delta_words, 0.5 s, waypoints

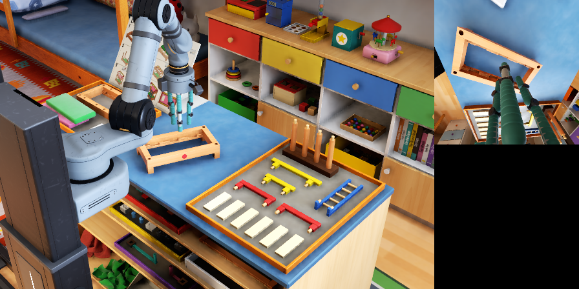R -119 987 1619, 0 100 -1, 1 1 100, 46. Base. Camera 1106, 0 55 83, 100 -1 0

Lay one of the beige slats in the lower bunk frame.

R left 38 down 30 away 34 tipaway 1 ccw 23 B500500500
